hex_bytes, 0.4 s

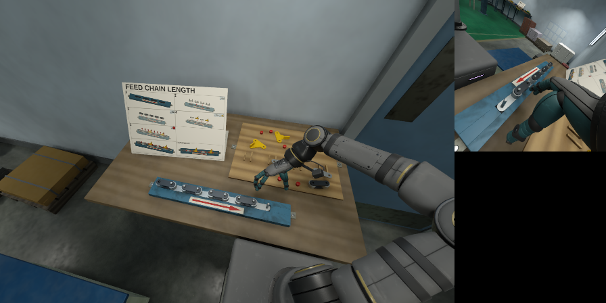R 150 554 303, -2 97 -26, -100 -1 4, 81, tips 13 -11 103, 20 88 105, 5 90 106. Base. Head 13 50. Camera 1505, 0 77 64, 100 0 0

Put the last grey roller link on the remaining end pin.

6C13B57AE8057F97F600A800800800800800800800800800800800800800800
